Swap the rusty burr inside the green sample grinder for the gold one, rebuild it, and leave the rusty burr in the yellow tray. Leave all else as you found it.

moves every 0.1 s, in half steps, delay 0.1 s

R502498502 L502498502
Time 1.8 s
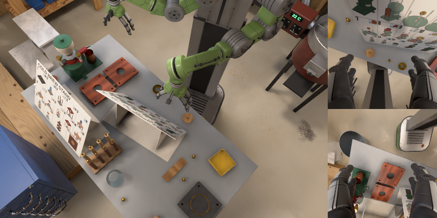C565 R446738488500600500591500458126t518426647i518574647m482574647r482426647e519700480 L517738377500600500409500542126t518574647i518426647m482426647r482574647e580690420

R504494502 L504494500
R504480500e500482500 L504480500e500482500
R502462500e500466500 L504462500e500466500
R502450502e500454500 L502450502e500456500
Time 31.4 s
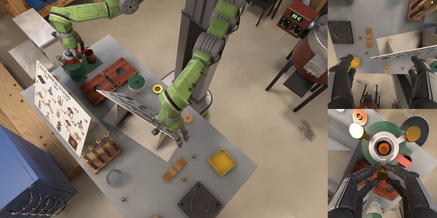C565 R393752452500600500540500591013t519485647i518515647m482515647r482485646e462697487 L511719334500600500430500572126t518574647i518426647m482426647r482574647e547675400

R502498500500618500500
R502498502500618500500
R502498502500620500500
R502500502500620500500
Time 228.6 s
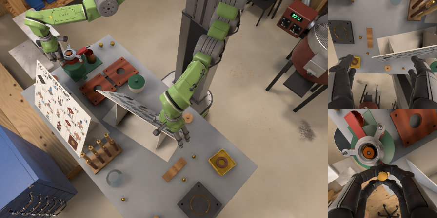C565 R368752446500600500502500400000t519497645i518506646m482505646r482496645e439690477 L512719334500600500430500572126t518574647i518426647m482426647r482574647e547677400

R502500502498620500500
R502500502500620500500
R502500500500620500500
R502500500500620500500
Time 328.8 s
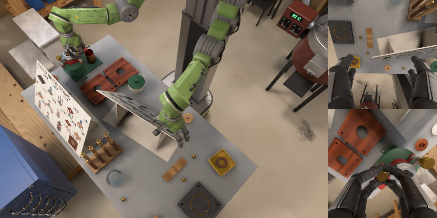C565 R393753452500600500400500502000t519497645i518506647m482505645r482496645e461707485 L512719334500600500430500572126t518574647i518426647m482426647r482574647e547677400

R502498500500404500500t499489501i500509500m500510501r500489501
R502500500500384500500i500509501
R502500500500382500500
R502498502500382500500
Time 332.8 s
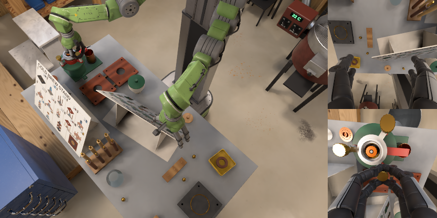C565 R393753452500600500579500561000t519496646i518505646m482505646r482496645e462700486 L512719334500600500430500572126t518574647i518426647m482426647r482574647e547677400

R502498500500620500500
R502498500500620500500
R502498500500618500500
R502498500500618500500
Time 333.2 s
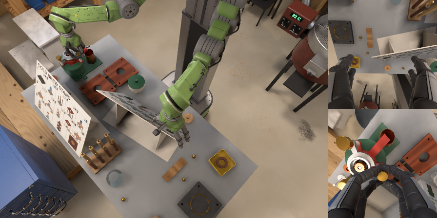C565 R393753452500600500597500477000t519496646i518505646m482505646r482496645e461702486 L512719334500600500430500572126t518574647i518426647m482426647r482574647e547677400

R502498500500620500500
R502498500500620500500
R502498500500620500500
R502498500500620500500
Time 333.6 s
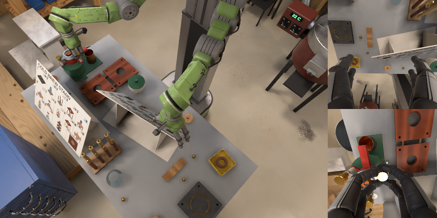C565 R393753452500600500544500410000t519496646i518505646m482505646r482496645e461704486 L512719334500600500430500572126t518574647i518426647m482426647r482574647e547677400

R502498500500620500500
R502498500500620500500
R502498500500618500500
R502498500500618500500
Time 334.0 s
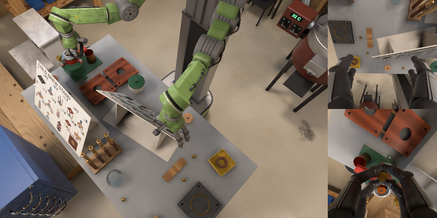C565 R393753452500600500458501409000t519496646i518505646m482505646r482496645e461705485 L512719334500600500430500572126t518574647i518426647m482426647r482574647e547677400

R502498500500620500500
R502498500500620502500
R502498500500620502500
R502498500500610500500t500536472i500452455m500453456r500545459
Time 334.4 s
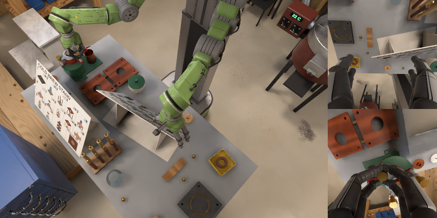C565 R393753452500600500407500464000t519496646i518505646m482505646r482496645e461706485 L512719334500600500430500572126t518574647i518426647m482426647r482574647e547677400

R502498500498566500500t500527481i500461469m500462470r500536472
R502498500500508500500t500506495i500486491m500487492r500512493
R502498500500448500500t500491500i500507500m500508500r500492501
R502498500500404500500t500489501i500510501m500510501r500490502
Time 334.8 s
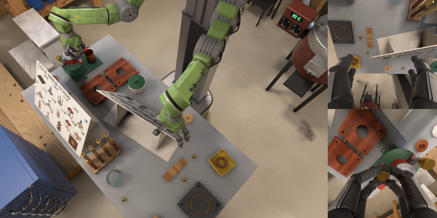C565 R393753452500600500400501495000t519495645i518505646m482505646r482495645e460707485 L512719334500600500430500572126t518574647i518426647m482426647r482574647e547677400

R502498500500384500500
R502500500500380500500i500507501m500507501r500493501
R502500502500382500500i500503500m500503500r500497500
R502498502500382500500m500501500
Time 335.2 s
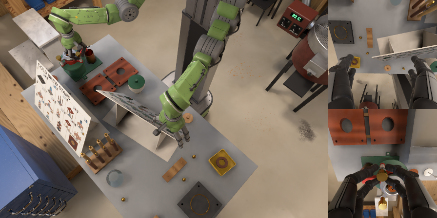C565 R393753452500600500446500416014t519485647i518515647m482515646r482485646e461706485 L512719334500600500430500572126t518574647i518426647m482426647r482574647e547677400

R502498502500382500500
R502498502500382500500
R502498502500382500500
R502500502500382500500
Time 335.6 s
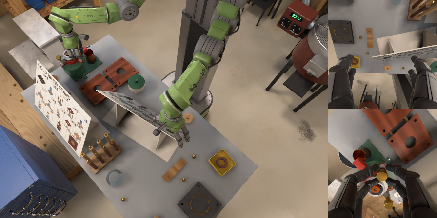C565 R393753452500600500519500402014t519485647i518515647m482515646r482485646e461705485 L512719334500600500430500572126t518574647i518426647m482426647r482574647e547677400

R502498500500382500500
R502498500500382500500
R502498502500380500500
R500498502500380500500
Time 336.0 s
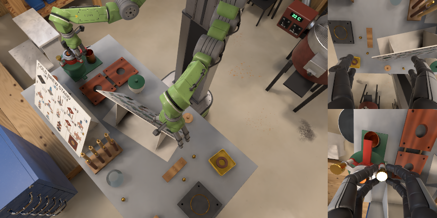C565 R393753452500600500593500462014t519485647i518515647m482515646r482485646e461703486 L512719334500600500430500572126t518574647i518426647m482426647r482574647e547677400

R502498500500382500500
R502500500500382500500
R502498502500382500500
R502498502500382500500
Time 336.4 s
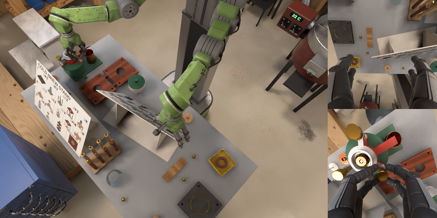C565 R393753452500600500588500547014t519485647i518515647m482515646r482485646e461701486 L512719334500600500430500572126t518574647i518426647m482426647r482574647e547677400

R502498502500382500500
R502498502500382500500
R502498500498382500500
R502498500498382500500t500503500i500497500m500497500r500502500
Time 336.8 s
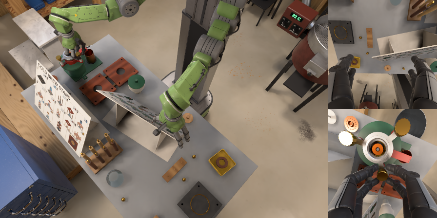C565 R393753452500600500520500598014t519485647i518515647m482515646r482485646e462698486 L512719334500600500430500572126t518574647i518426647m482426647r482574647e547677400

R502500502500382500500t500505500i500495500m500495500r500504500
R502500502500382502500t500505500r500504500
R502498500500382500500t500505500i500495500m500495500r500504500
R502498502500390500500t500505500i500495500m500495500r500505500
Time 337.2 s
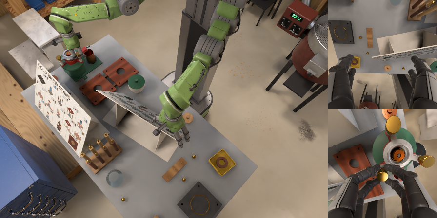C565 R393753452500600500447500585005t519489647i518511647m482511647r482488646e462696486 L512719334500600500430500572126t518574647i518426647m482426647r482574647e547677400

R502498502500430500500t500505500i500495500m500495500
R502498502500474500500t500504500i500495500m500495500r500505500
Rr500505500
Rt500516492i500477488m500478488r500521489
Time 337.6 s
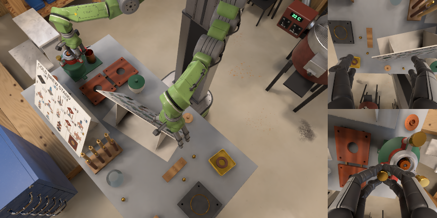C565 R393753452500600500416500555000t519494647i518508648m482507647r482493647e462695486 L512719334500600500430500572126t518574647i518426647m482426647r482574647e547677400

R502500500498508500500t500528482i500461472m500462472r500537473
R502500500498550500500t499529481i500460471m500461471r500538472
R502498500500594500500t499528481i500460470m500461471r500537472
R502498500500614500500t499529480i500458468m500460469r500539470
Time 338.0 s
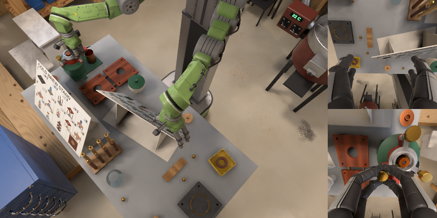C565 R393753452500600500441500581000t519496646i518506647m482505646r482495645e462696486 L512719334500600500430500572126t518574647i518426647m482426647r482574647e547677400

R502498500500618500500t500532476i500455461m500456462r500542464
R502498500500620500500t500535473i500452456m500453457r500545459
R502498500500620500500t500536471i500451453m500452454r500547456
R502498500500620500500t499536471
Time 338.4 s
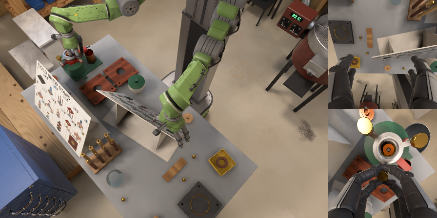C565 R393753452500600500514500599000t519497646i518506646m482505646r482496645e462698486 L512719334500600500430500572126t518574647i518426647m482426647r482574647e547677400

R502498500500620500500
R502498500500620500500r500546456
R502498500500620500500
R502498500500620500500
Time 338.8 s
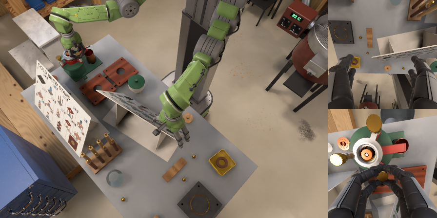C565 R393753452500600500591500542000t519497645i518506646m482505646r482496645e462701486 L512719334500600500430500572126t518574647i518426647m482426647r482574647e547677400

R502498500500620500500
R502498500500618500500
R502498500500618500500
R502498500500620500500
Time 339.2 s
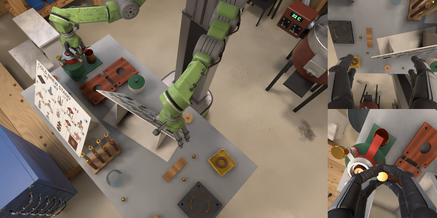C565 R393753452500600500590500457000t519497645i518506646m482505646r482496645e461703486 L512719334500600500430500572126t518574647i518426647m482426647r482574647e547677400

R502498500500620500500
R502498500500620500500
R502498500500620500500
R502498500500620500500
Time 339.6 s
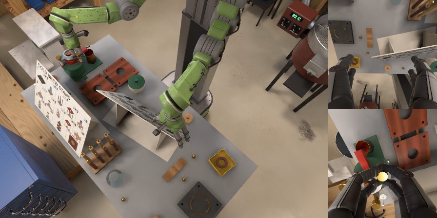C565 R393753452500600500523501403000t519497645i518506646m482505646r482496645e461704485 L512719334500600500430500572126t518574647i518426647m482426647r482574647e547677400

R502498500498620500500
R502498500498620500500
R502498500500620500500
R502498500500618500500
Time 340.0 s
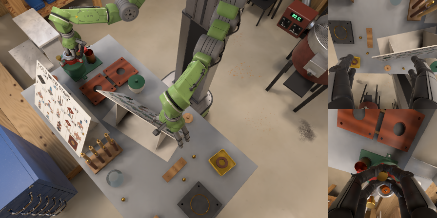C565 R393753452500600500439500421000t519497645i518506646m482505646r482496645e461706485 L512719334500600500430500572126t518574647i518426647m482426647r482574647e547677400

R502498500500618500500
R502498500500620500500
R502498500500612500500t499535472i500451454m500452455r500546457
R502498500500564500500t499526482i500460469m500462470r500537472
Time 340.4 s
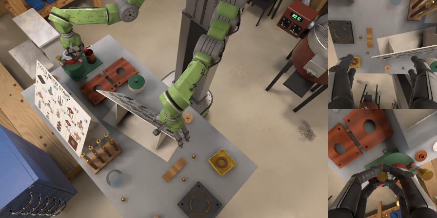C565 R393753452500600500400500494000t519497645i518506646m482505646r482496645e460707485 L512719334500600500430500572126t518574647i518426647m482426647r482574647e547677400

R502498500500508500500t500506495i500485490m500487491r500512492
R502498500500448502500t500490501i500507500m500508500r500492501
R504498500500402502500t500489501i500509500m500510501r500490501
R504498500500382500500
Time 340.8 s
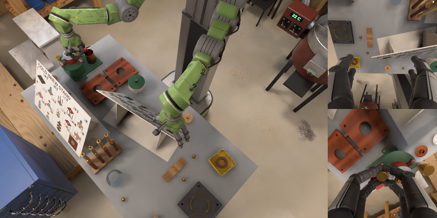C565 R393753452500600500406500466003t519490646i518509646m482509645r482491646e461707485 L512719334500600500430500572126t518574647i518426647m482426647r482574647e547677400

R502500500500380498500i500506501r500493501
R502500502500382500500r500497500
R500498502500380500500r500499500
R502498502500380500500
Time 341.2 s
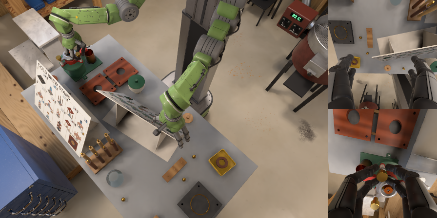C565 R393753452500600500467500406013t519485646i518515647m482514647r482485646e461705485 L512719334500600500430500572126t518574647i518426647m482426647r482574647e547677400

R502500502500382500500
R502498502500380500500
R502498502500380500500
R502498500500380500500
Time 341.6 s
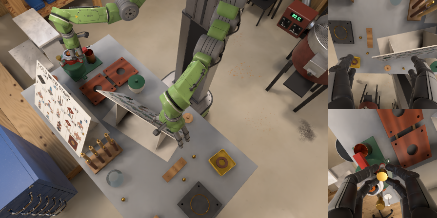C565 R393753452500600500542500409013t519485646i518515647m482515647r482485646e461704485 L512719334500600500430500572126t518574647i518426647m482426647r482574647e547677400

R502498500500380500500
R502500502500380500500
R502500502500382500500
R502498500500382500500
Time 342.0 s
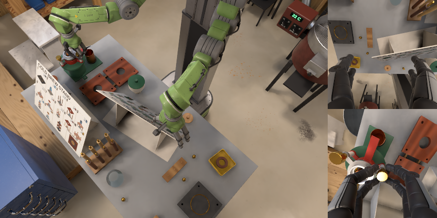C565 R393753452500600500599500486013t519485646i518515647m482515647r482485646e461702486 L512719334500600500430500572126t518574647i518426647m482426647r482574647e547677400

R502498500500380500500
R502498502500380502500
R502498502498382500500
R502498502498380500500
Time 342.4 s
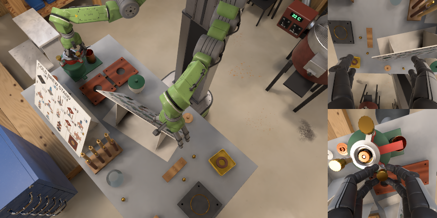C565 R393753452500600500573500568013t519485646i518515647m482515647r482485646e462700486 L512719334500600500430500572126t518574647i518426647m482426647r482574647e547677400

R502498502500380500500t500502500i500497500m500497500r500502500
R502500502500380500500t500505500i500495500m500495500r500504500
R500498500500380500500m500495500r500504500
R502498500500380500500t500505500i500495500m500494500r500504500
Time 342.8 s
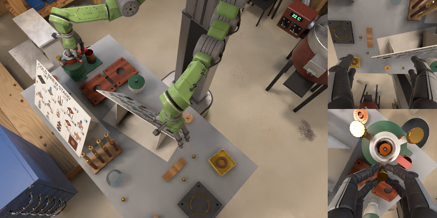C565 R393753452500600500504500600007t519488646i518512647m482512647r482487646e462698486 L512719334500600500430500572126t518574647i518426647m482426647r482574647e547677400

R502498502500390502500t500505500i500495500m500494500r500504500
R502498502498430500500t500505500i500495500m500494500r500504500
R502498502498474500500t500504500i500495500r500505500
R502498500500496500500r500505500
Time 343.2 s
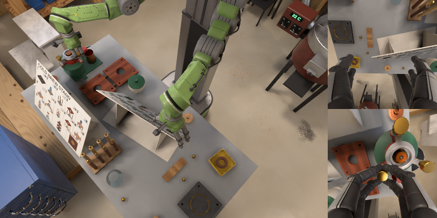C565 R393753452500600500443500582000t519494647i518508648m482506647r482491647e462696486 L512719334500600500430500572126t518574647i518426647m482426647r482574647e547677400

Rt499508496i500488494m500488494r500510495
Rt499522487i500468479m500468479r500530481
Rt499533477i500455463m500456463r500543465
Rt500533476i500454461m500454460r500543464
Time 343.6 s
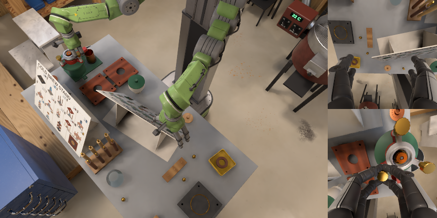C565 R393753452500600500443500582000t519496646i518506646m482504646r482495645e462696486 L512719334500600500430500572126t518574647i518426647m482426647r482574647e547677400

R502498500500526500500t500533475i500454460m500454459r500543463
R502498502500574500500t500533475i500453459m500454458r500544462
R502498502500608502500t499534474i500453458m500453457r500544461
R502498500500620502500t499535472i500451454m500452453r500546457
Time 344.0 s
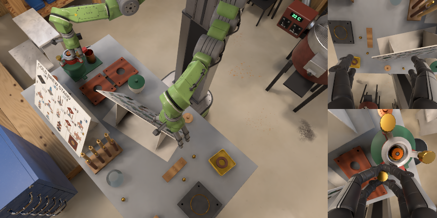C565 R393753452500600500475500597000t519497645i518506646m482504646r482495645e462697486 L512719334500600500430500572126t518574647i518426647m482426647r482574647e547677400

R502498500500622500500
R502498500500622500500
R502498500500620500500
R502498500500620500500
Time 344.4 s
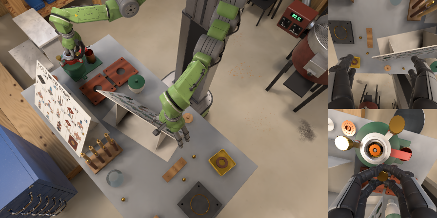C565 R393753452500600500569500573000t519497645i518506646m482504646r482495645e462700486 L512719334500600500430500572126t518574647i518426647m482426647r482574647e547677400

R502498502500620500500
R502498500500622500500
R502498500500622500500
R502496500500620500500
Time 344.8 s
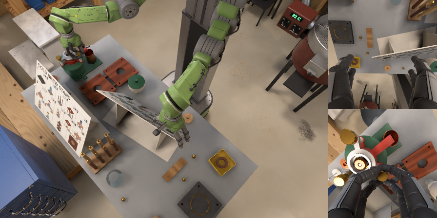C565 R393753452500600500600500492000t519497645i518506646m482504646r482495645e461702486 L512719334500600500430500572126t518574647i518426647m482426647r482574647e547677400

R502496500500620500500
R502498500500622500500
R502496500500622500500
R502496500500620500500
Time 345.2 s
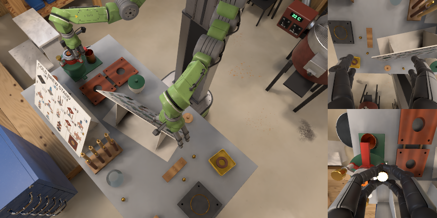C565 R393753452500600500556500417000t519497645i518506646m482504646r482495645e461704486 L512719334500600500430500572126t518574647i518426647m482426647r482574647e547677400

R502498500500620500500
R502498500500620500500
R502498500500620500500
R502498500500622500500
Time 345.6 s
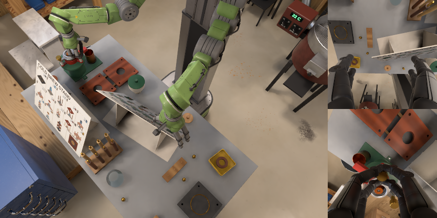C565 R393753452500600500471500404000t519497645i518506646m482504646r482496645e461705485 L512719334500600500430500572126t518574647i518426647m482426647r482574647e547677400

R502498502500622500500m500451453
R504498502500622500500
R504498502500594500500
R504500500500546500500
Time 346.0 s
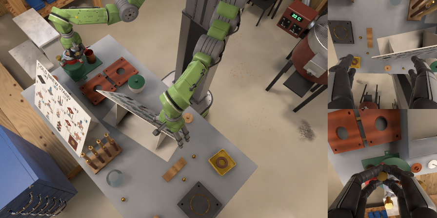C565 R393753452500600500413500451000t519497645i518506646m482504646r482496645e460706485 L512719334500600500430500572126t518574647i518426647m482426647r482574647e547677400

Rt500533474i500452457m500453456r500544461
Rt500529480i500457467m500458466r500538470
Rt500531477i500455462m500455462r500541466
Rt499534474i500452457m500452456r500544461
Rt499535471i500451453m500451452r500546457
Rt499535472
Rm500451453
Rt500535472
hold
R504500500500518500500
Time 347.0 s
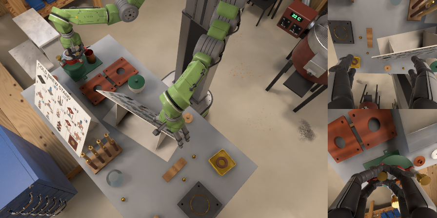C565 R393753452500600500408500461000t519497645i518506646m482504646r482496645e460706485 L512719334500600500430500572126t518574647i518426647m482426647r482574647e547677400

R504500500500548500500
R502498500500550500500
R502498500500528500500
hold
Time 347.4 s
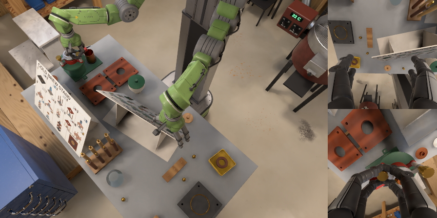C565 R393753452500600500401500485000t519497645i518506646m482504646r482496645e460707485 L512719334500600500430500572126t518574647i518426647m482426647r482574647e547677400

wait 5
Rt499531476i500454460m500455459r500542464
Rt499515489i500472481m500473481r500524483
Rt499493499i500501497m500502497r500497499
Rt500485501i500512500m500513500r500486501
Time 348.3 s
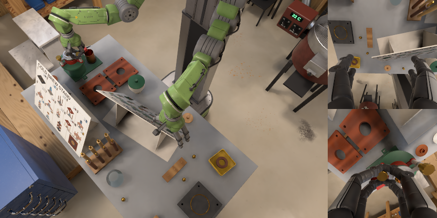C565 R393753452500600500401500489000t519496645i518506646m482505646r482496645e460707485 L512719334500600500430500572126t518574647i518426647m482426647r482574647e547677400

Rt500487502r500487502
Ri500512503m500511502r500488503
R502494502i500505501r500495501
R502474502
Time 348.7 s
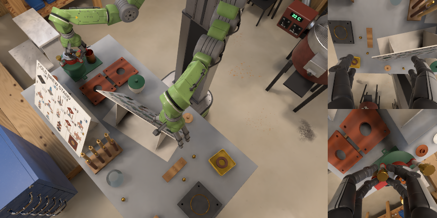C565 R393753452500600500401500488019t519482646i518518647m482517647r482482647e460707485 L512719334500600500430500572126t518574647i518426647m482426647r482574647e547677400

R506454501500494500500t500497500i500503500m500503500r500497500
R531450489500472500500t500492500i500508500m500508500r500492500
R563460476500448500500t500487500i500514500m500513500r500487500
R590482467500430500500t500483500i500517500m500517500r500483500
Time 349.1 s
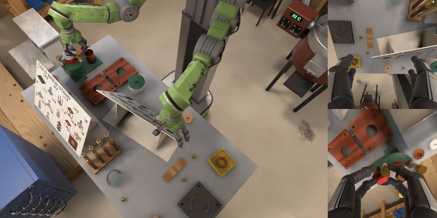C565 R399744449500600500405500469033t519475647i518524647m482524647r482476646e464706485 L512719334500600500430500572126t518574647i518426647m482426647r482574647e547677400

R602502462500418500500t500482500i500519500m500519500r500481500
R607516461500414498500t500482500i500519500m500519500r500481500
R607520461500412498500t500482500i500519500m500519500r500481500
R605522460500412498500t500482500i500519500m500519500r500481500
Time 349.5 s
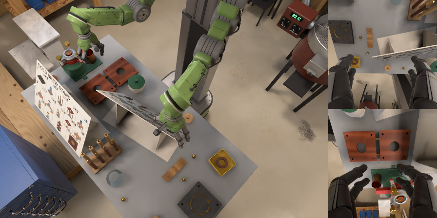C565 R421746441499600500440499420077t519453647i518546647m482546647r482454647e478709488 L512719334500600500430500572126t518574647i518426647m482426647r482574647e547677399

R603524460500412498500t500483500i500518500m500518500r500482500
R605524460500414498500
R604524462500414498500
R604522462500414498500m500502499
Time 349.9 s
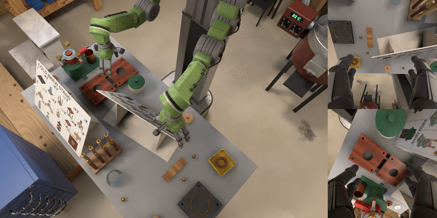C565 R440750433499600500493500400110t519437647i518563647m482563647r482437647e485710490 L512719334500600500430500572126t518574647i518426647m482426647r482574647e547677399

R604522462500414498500
R600522462498416498500
R592522467498424498500
R567524477498444498500
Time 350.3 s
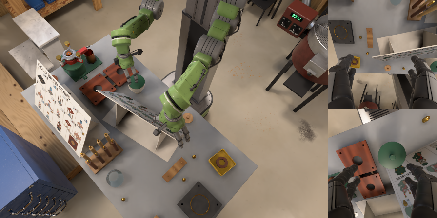C565 R462755424500600501553501415111t519436647i518564647m482564646r482436647e491711493 L512719334500600500430500572126t518574647i518426647m482426647r482574647e547677399

R542528486498466498500
R519526494498486498500
R504520500
R500512502500500500500
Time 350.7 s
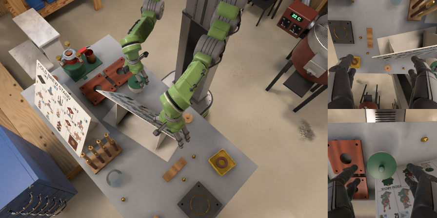C565 R470761421500600500571500429112t519436647i518564647m482564646r482436647e493713494 L512719334500600500430500572126t518574647i518426647m482426647r482574647e547677399

hold
hold
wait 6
R500498504
hold
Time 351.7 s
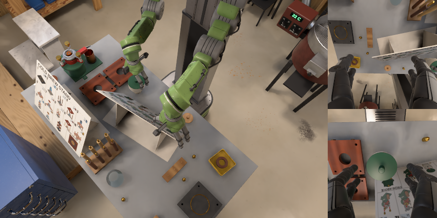C565 R470762421500600500571500429112t519436647i518564647m482564646r482436647e493713494 L512719334500600500430500572126t518574647i518426647m482426647r482574647e547677399

R500500502
R500500502
hold
R500502502t500504500i500499500m500497500r500502500
R502520502t500505500i500496500m500495500r500504500
